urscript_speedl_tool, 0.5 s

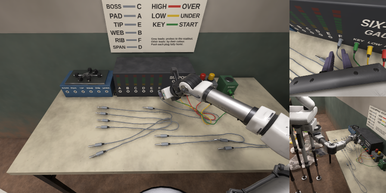R 99 484 528, -31 75 59, 87 -2 49, 23. Base. Head 20 44. Camera 1368, 0 69 72, 100 0 0

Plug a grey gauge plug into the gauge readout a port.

speedl(in_tool([0.060, -0.177, 0.053, 0.45, 0.00, -0.51]), a=5)
rq_move(203)
set_base([0.000, 0.000, 0.000])
set_head([0.00, 0.00])
